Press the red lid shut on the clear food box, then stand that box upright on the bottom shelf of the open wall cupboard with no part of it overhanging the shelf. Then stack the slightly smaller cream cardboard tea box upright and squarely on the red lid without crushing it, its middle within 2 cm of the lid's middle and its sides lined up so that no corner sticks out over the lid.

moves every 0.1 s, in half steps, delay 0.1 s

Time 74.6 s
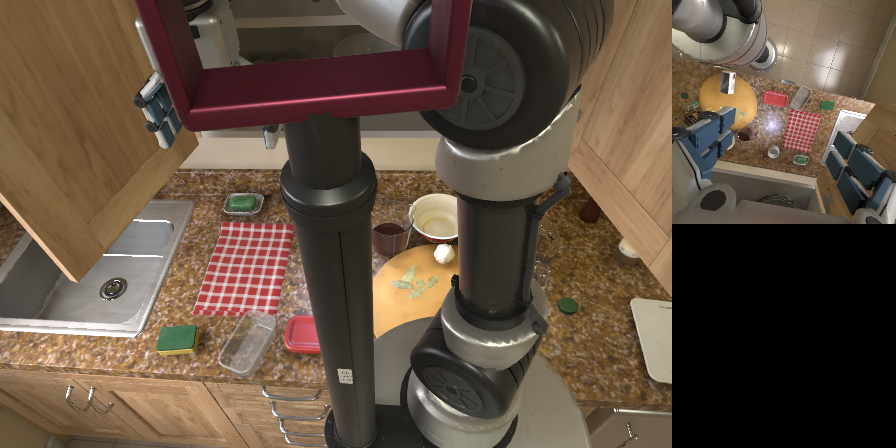C548 R458587364500600500401500510120e523538317

hold
R500502500
R500508500e500508500
R500516500e500516500
R500524500e500526500
R500530500e500532500
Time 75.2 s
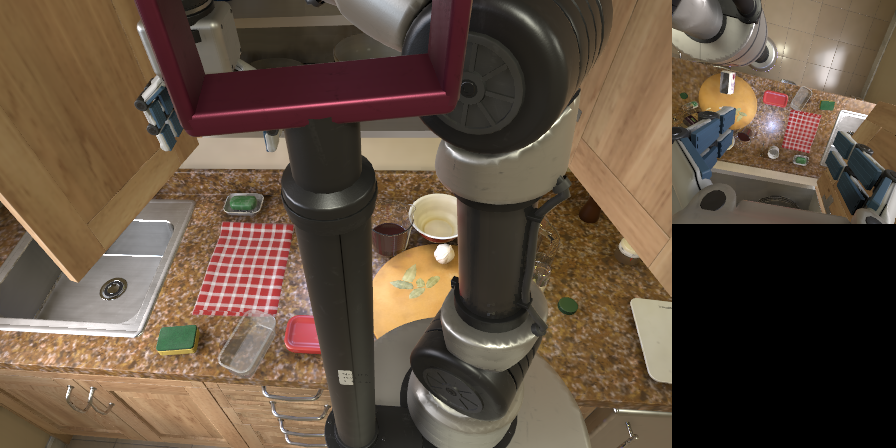C548 R458589364500600500401500510120e523540317

R500540500e500540500
R500548500e500546500
R500554500e500548500
R500558500e501548498
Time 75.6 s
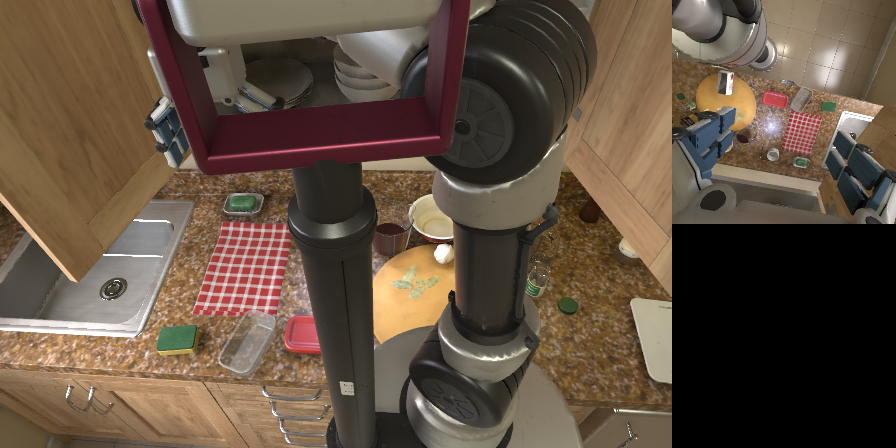C548 R458597364500600500401500510120e523548317

R500556500e501548498
R500550500e500548500
R500544500e500548500
R500544500e500548500
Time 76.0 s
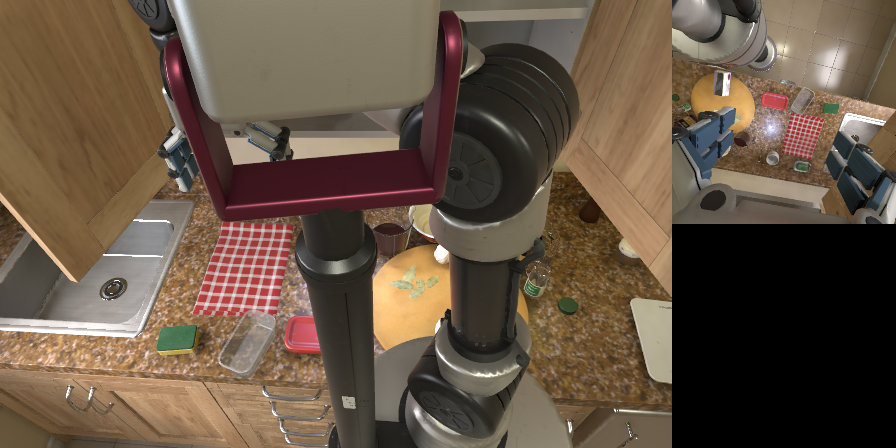C548 R458607365500600500401500510120e524558316

R500548500e500548500
R500550500e500548500
R500550500e500548500
R500548500e500548500
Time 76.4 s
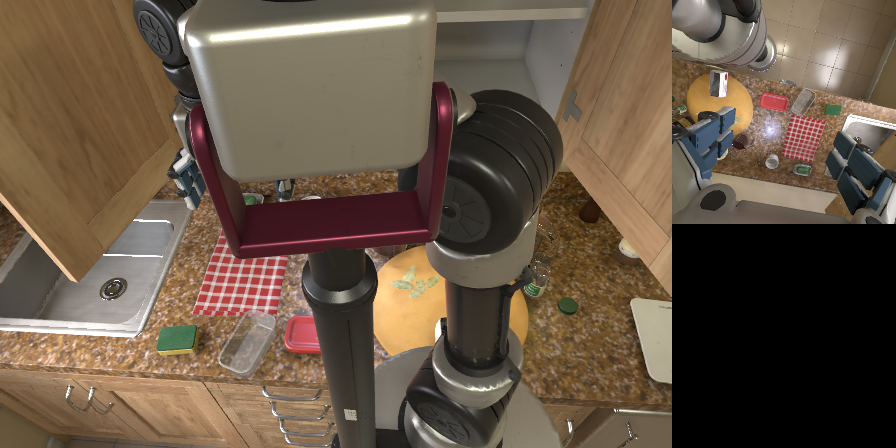C548 R458617365500600500401500510120e524567316

R500544500e500546500
R500546500e500546500
R500546500e500546500
R500546500e500546500
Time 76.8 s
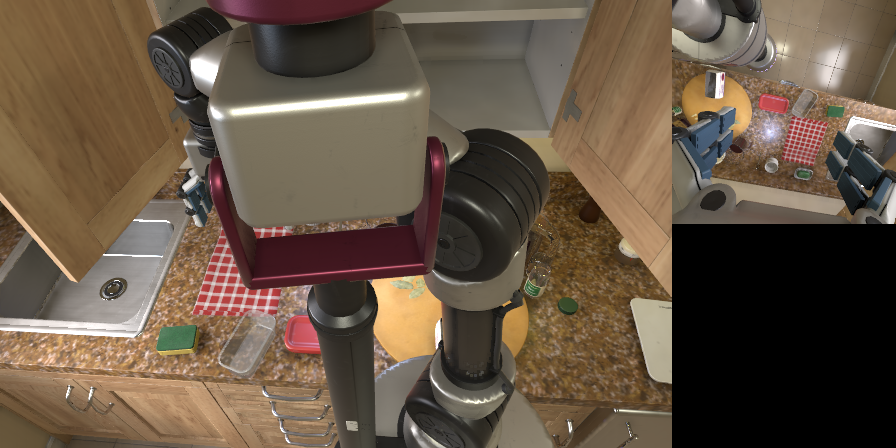C548 R458626365500600500401500510120e524576316

R500544500e500546500
R500548500e500546500
R500548500e500546500
R500544500e500546500
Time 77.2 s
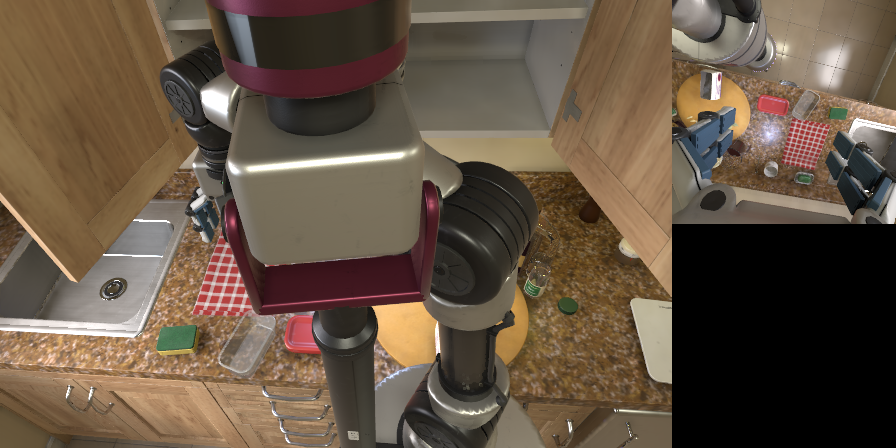C548 R458635365500600500401500510120e524585316

R500546500e500546500
R500546500e500546500
R500544500e500546500
R500544500e500546500
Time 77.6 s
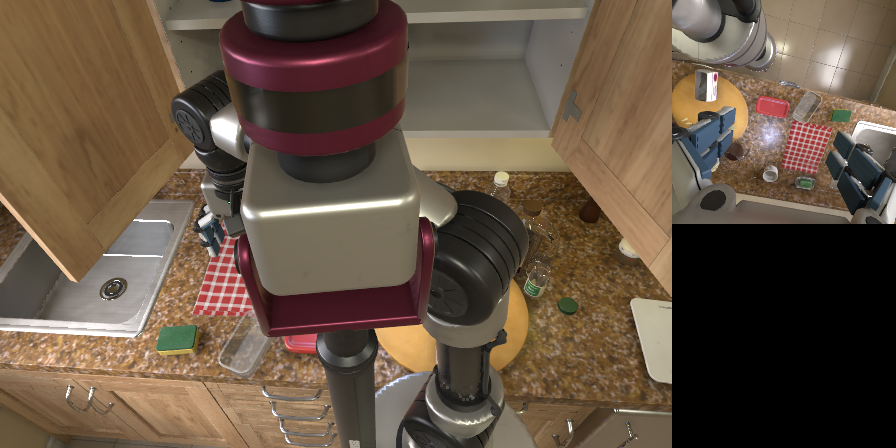C548 R458644365500600500401500510120e524593316

R500546500e500546500
R500548500e500546500
R500544500e500546500
R500546500e500546500
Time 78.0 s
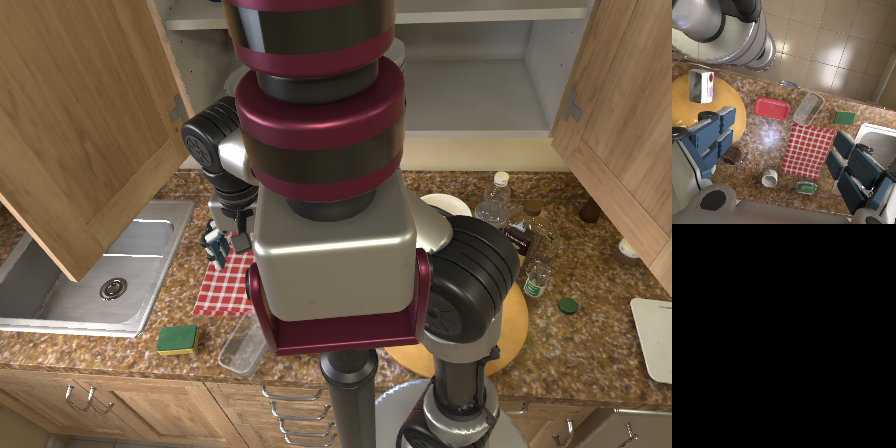C548 R458652365500600500401500510120e524602316

R500546500e500546500
R500546500e500546500
R500544500e500546500
R500544500e500546500
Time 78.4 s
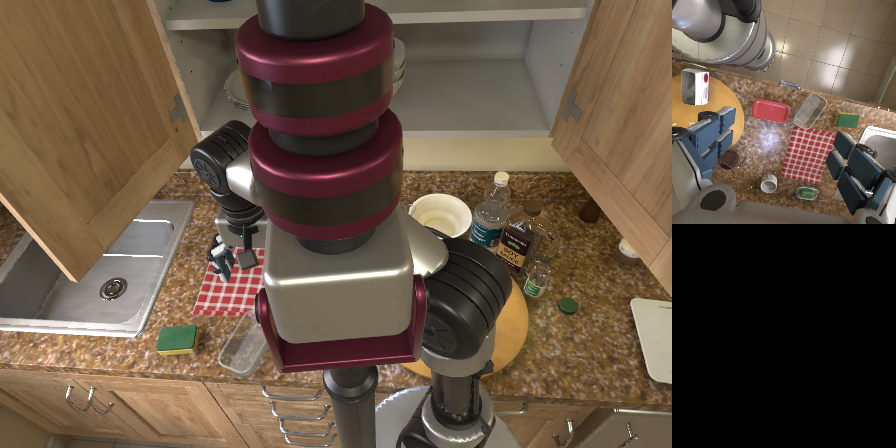C548 R458661365500600500401500510120e524611316

R500544500e500546500
R500540500e500546500
R500532500e499546502
R500526500e499536502
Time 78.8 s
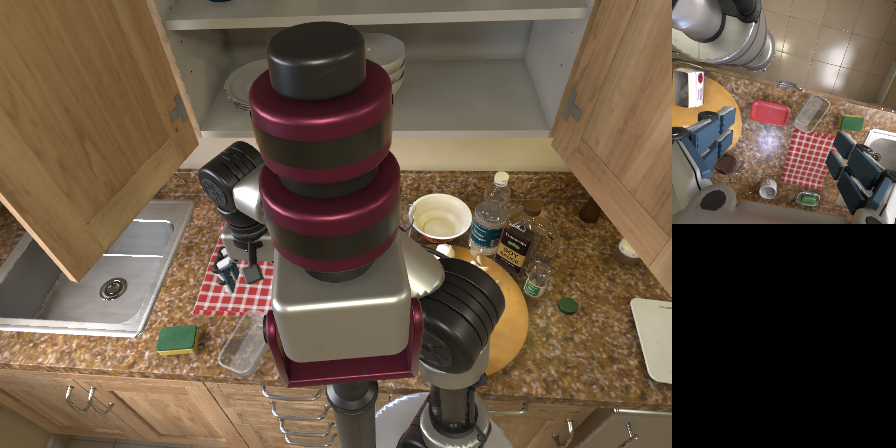C548 R458669365500600500401500510120e523620317

R500518500e500522500
hold
hold
hold
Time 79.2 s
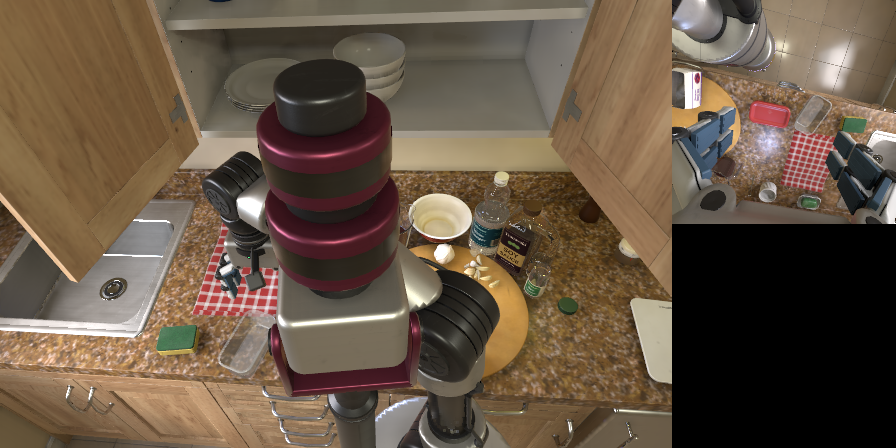C548 R458672365500600500401500510120e523623317

R493516505500508500500
R488532510500518500500
R480550516500530500500
R476560519500536500500
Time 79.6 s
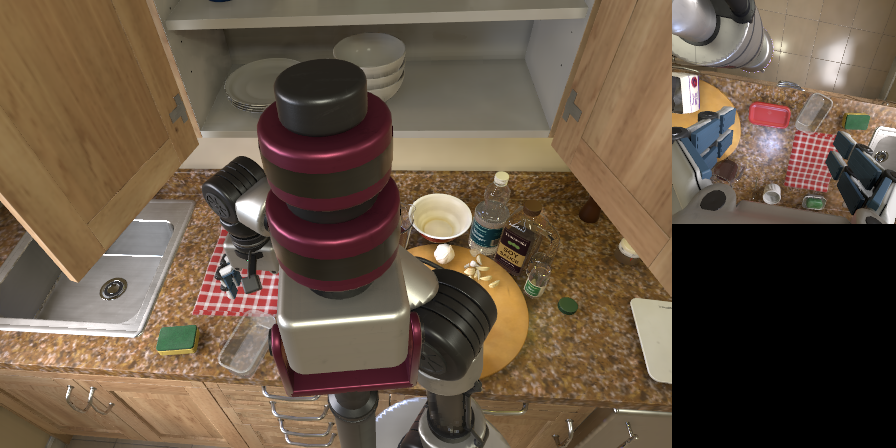C548 R456677366500600500402500521120e522623318

R473564522500538500500
R473568522500540500500
R472568523500540500500
R474568523500540500500
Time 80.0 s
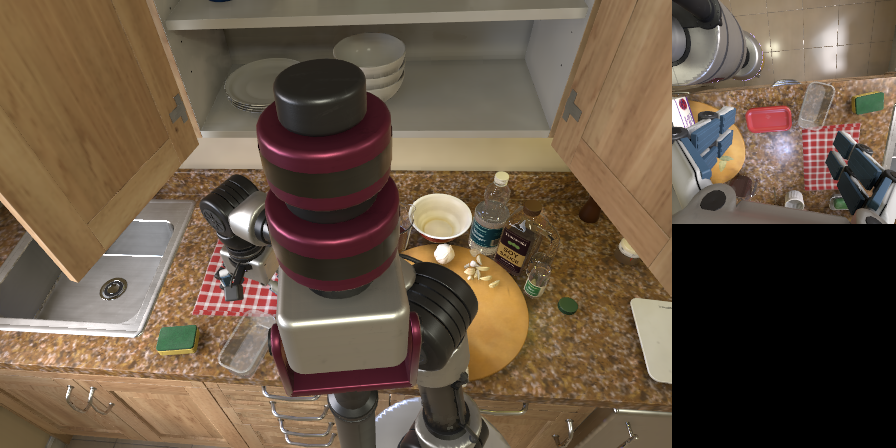C548 R451690370501600499411501546120e517624322

R474566523502540501500
R474564523502538501500
R476560519502536501500
R477552517502532501500
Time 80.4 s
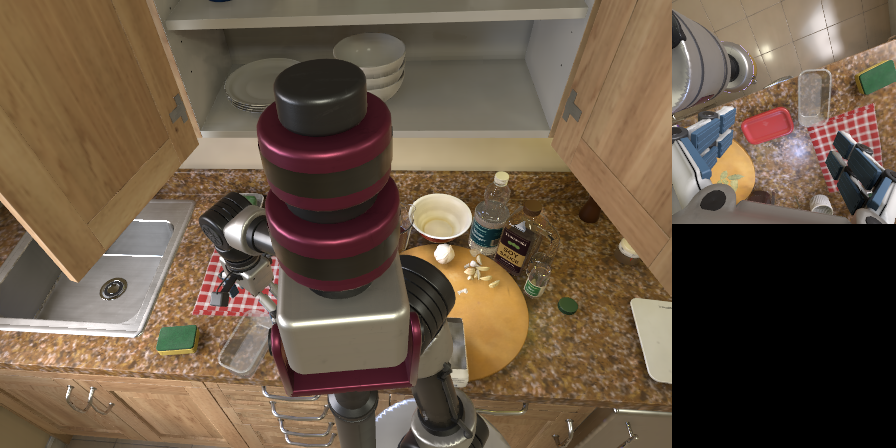C548 R446704375501600500428501569120e511626326

R484542514500524500500
R487532511500518500500
R493518505
hold
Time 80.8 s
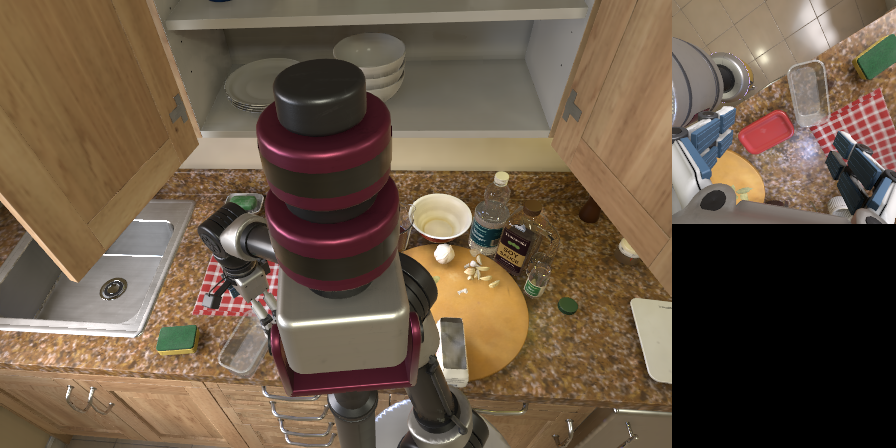C548 R443709377501600500436501577120e507628329

hold
hold
hold
R511512506500510500494
R523526512500520500500
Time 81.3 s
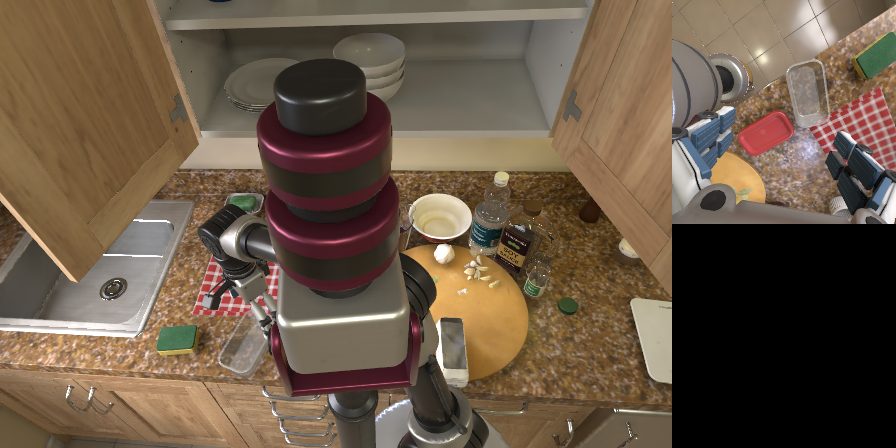C548 R443709377501600500436501577120e507627329

R538540518500530500500
R545546522500536500500
R550550522502540501500
R551554523502542501500
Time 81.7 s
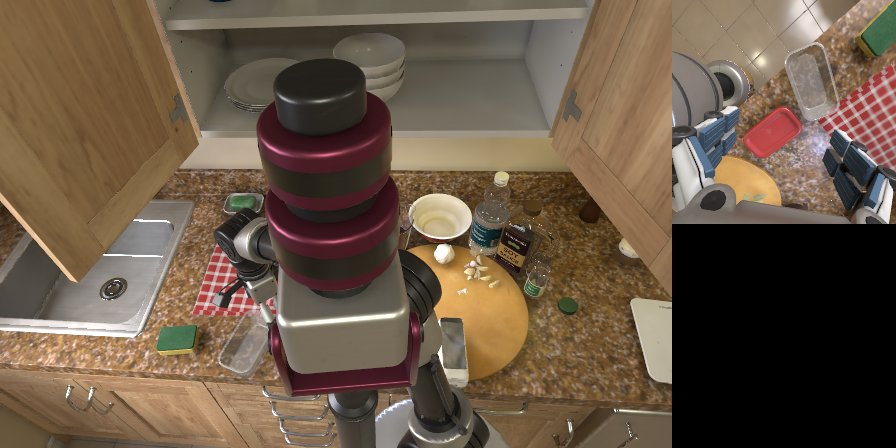C548 R451717380501600500453501588114e510627330

R551554523500540500500
R551554523500540500500
R550552525500540500500
R551556523501542498500
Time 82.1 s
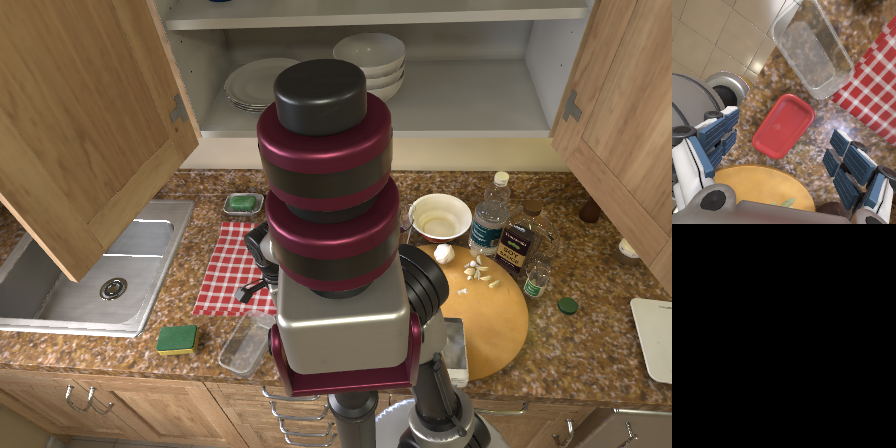C548 R460727385500600500479500598114e512627332

R548570521501538498500
R542586518501534498500
R531592514500524500500
R519586508500514500500
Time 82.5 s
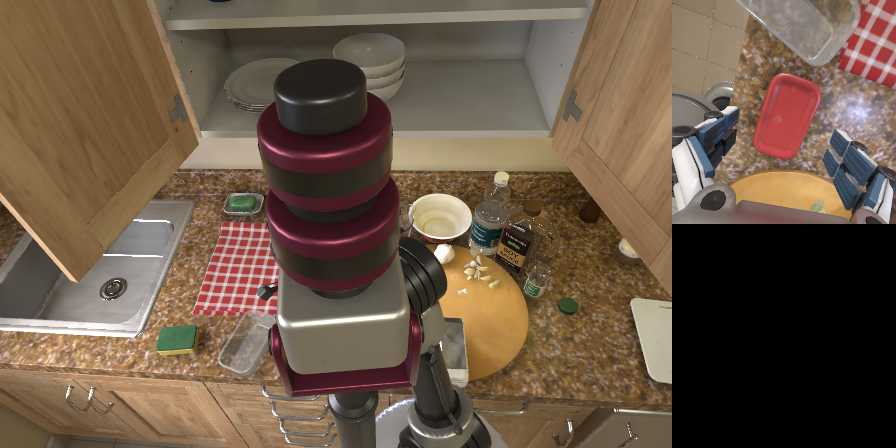C548 R469742389500600500504500600114e510629338

R507570504
R502552501
R500530500
R500512500502500501500
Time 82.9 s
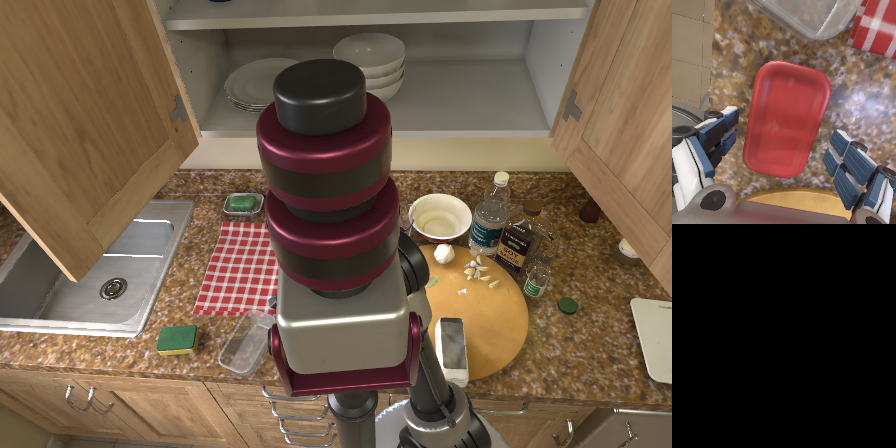C548 R471755390500600499508501600114e506633344

hold
hold
R498514499
R498528499
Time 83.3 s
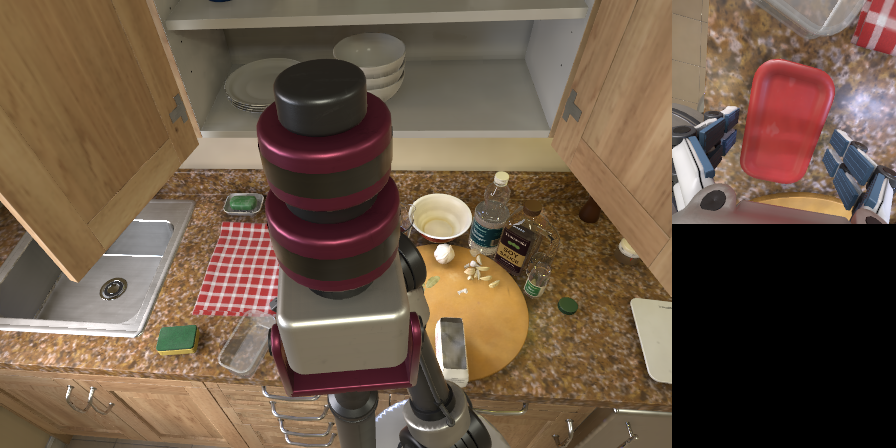C548 R471755390500600500508500600114e506633344

R499528497
hold
R501502498
hold
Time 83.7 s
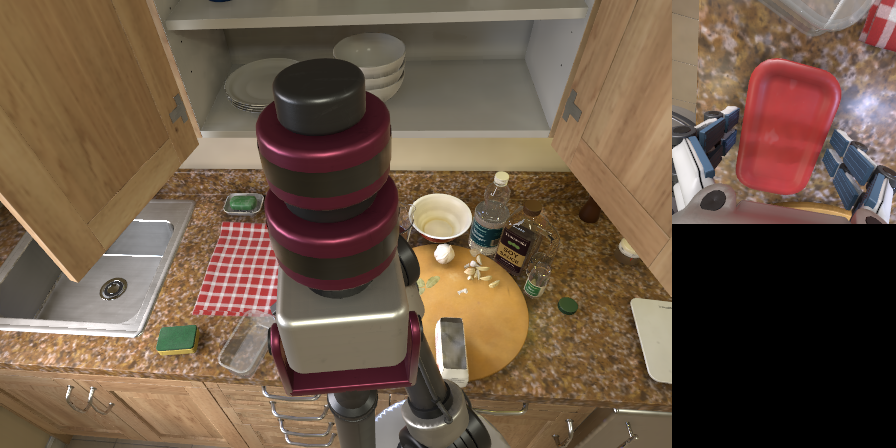C548 R471759389500600500508500600114e504634346

R500500500500500500470
hold
R500500500
hold
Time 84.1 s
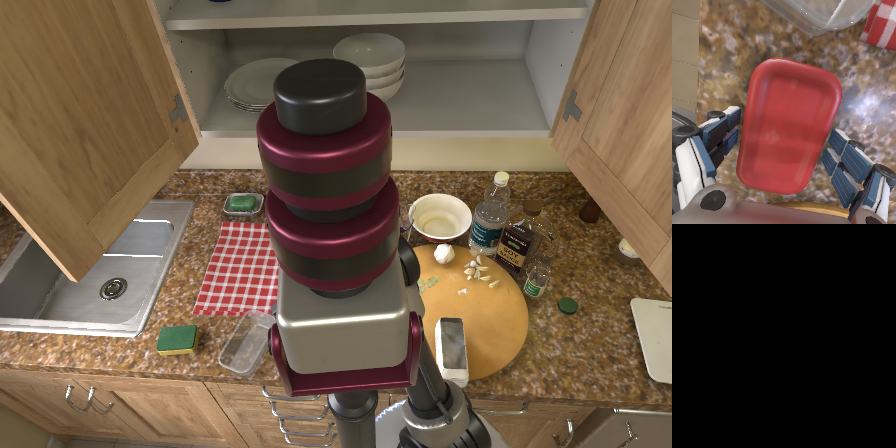C548 R471759389500600500508500600104e504634346

hold
hold
hold
hold
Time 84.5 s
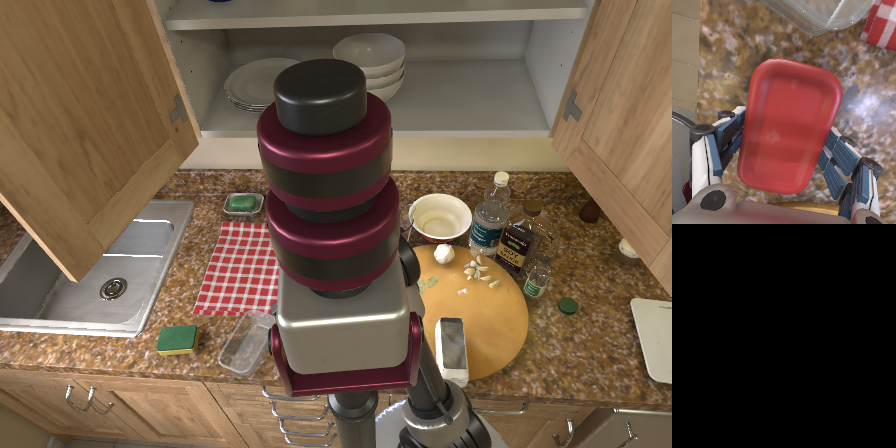C548 R471759389500600500508500600097e504634346

R500488500
R500464500
R500432500500498500500
R498408499500496500500
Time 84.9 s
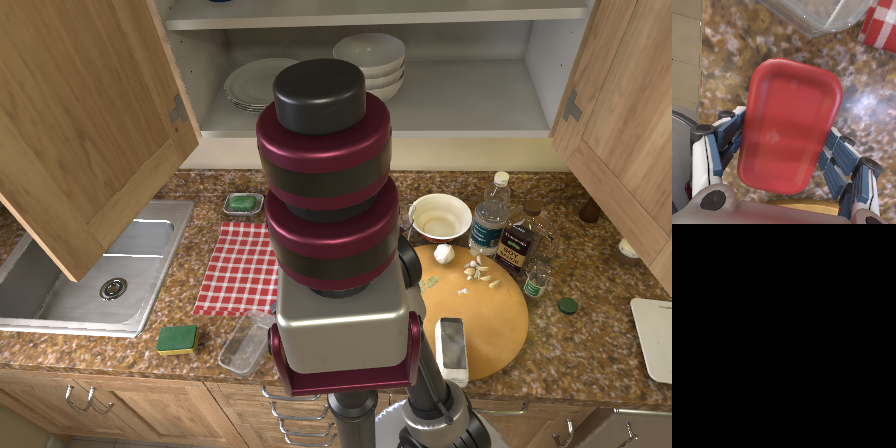C548 R471753389500600500507500600097e507632342

R497406496500486500500
R496428491500474500500
R495456488498464499500
R494476486498462499500
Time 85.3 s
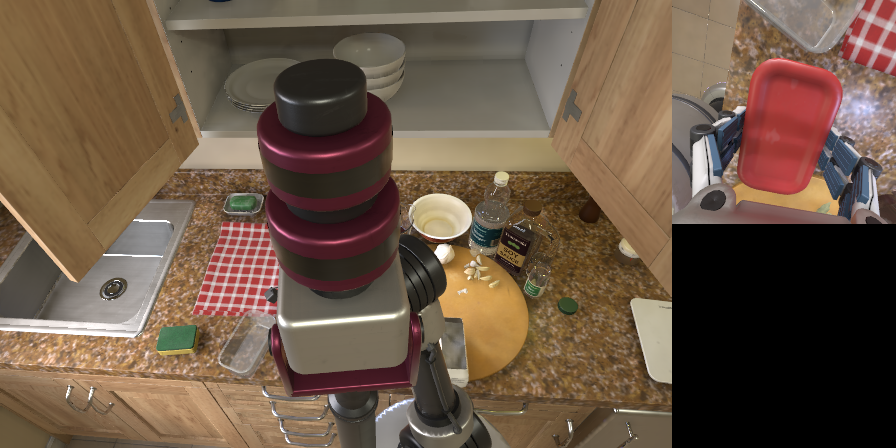C548 R470739388500600500496500600097e512628335

R494486486498460499500
R494488486500460500500
R494490486500462500500
R493490487500462500500
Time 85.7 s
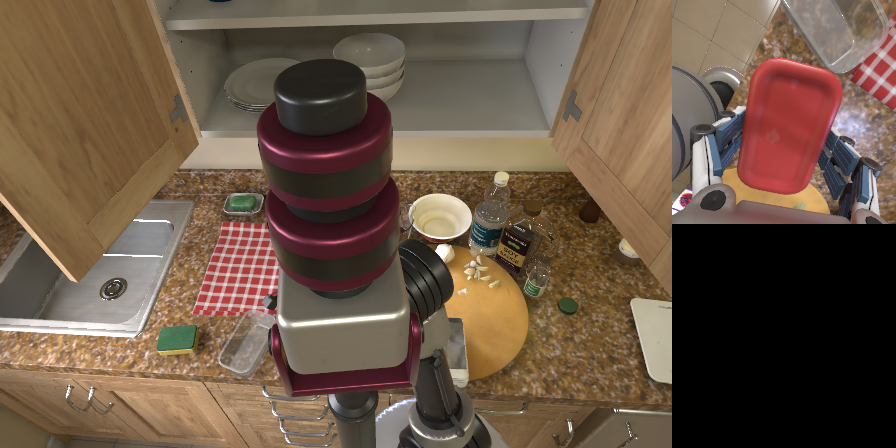C548 R469736385500600500467500594097e513627332

R496488486500462500500
R496488486500462500500
R495490488500464500500
R495492488500466500500
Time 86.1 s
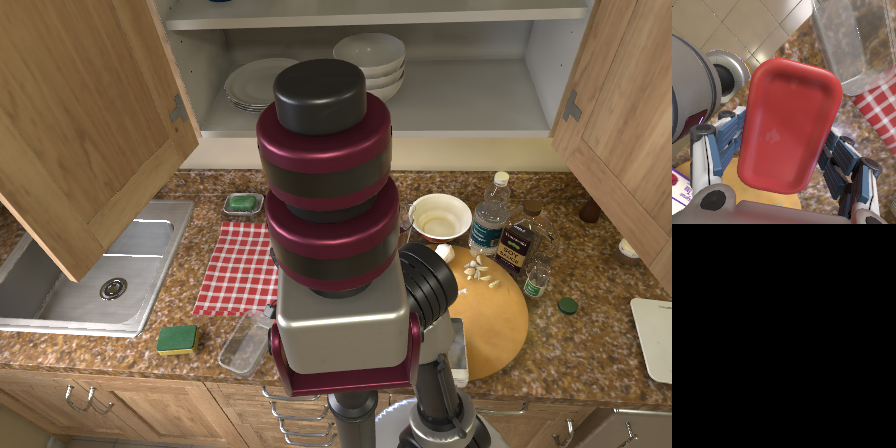C548 R468734383500600500447500585097e514626330

R496492491500472500500
R498494492500480500500
R498496495498486499500
hold
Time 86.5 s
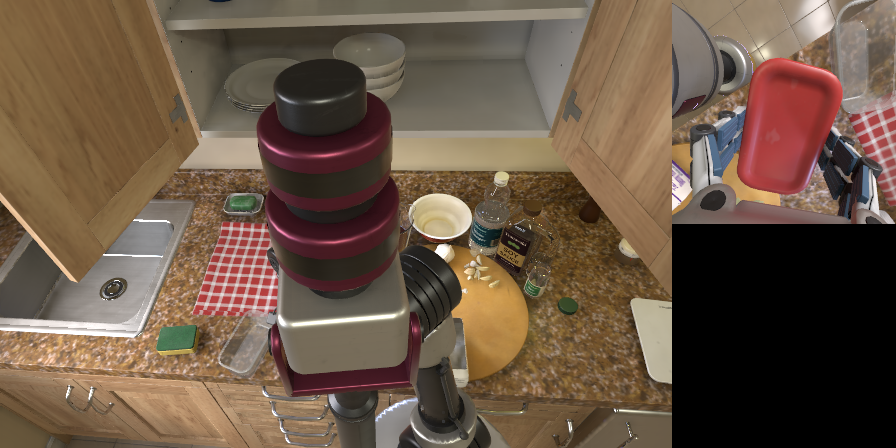C548 R467733381500600500433500574097e515626329

hold
hold
R473502499503492499500
R444506499504484497500
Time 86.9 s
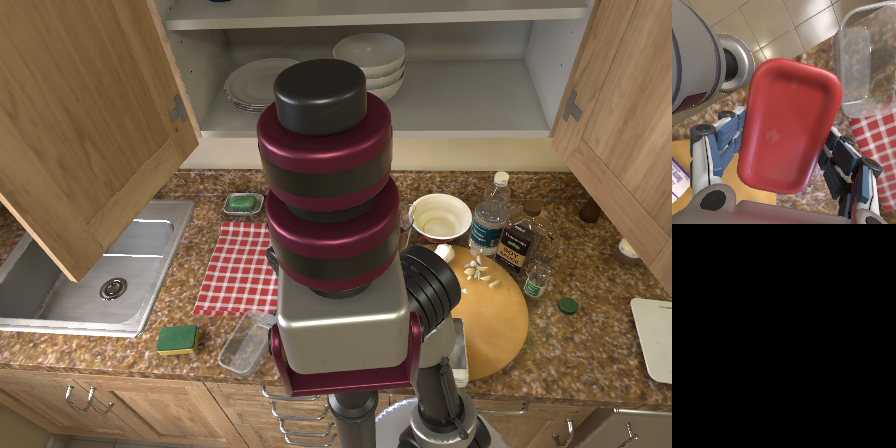C548 R466733381501600500430501572097e514626330

R411510498505474496500
R394514498507468495500
R384514497507464495500
R382516496509464496500
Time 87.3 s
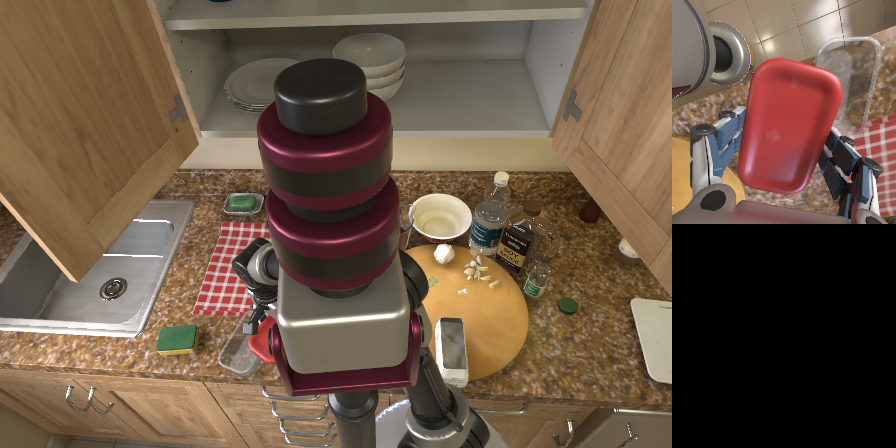C548 R447735380505600505417501556097e501631334

R391516496511466497500
R407518496511470497500
R436520497514480496500
R464524499516490495500
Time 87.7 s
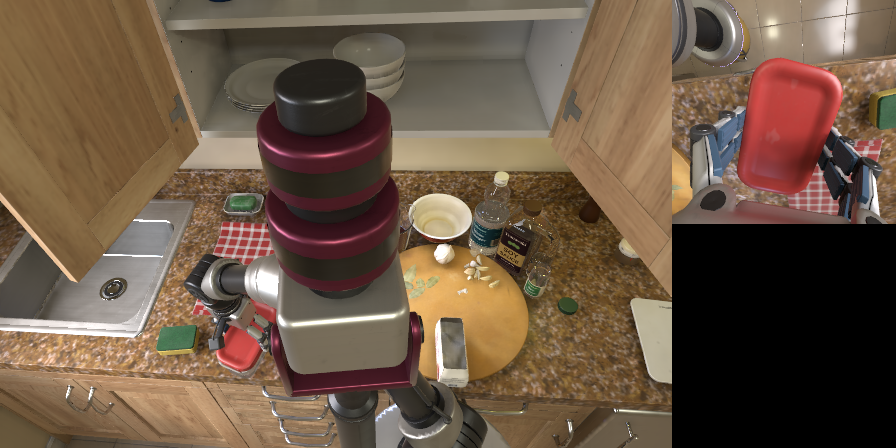C548 R428739380507599514408501539097e488637335

R488524498516496495500
R496522498514498494500
R503516504511500497500
R503506511506500497500
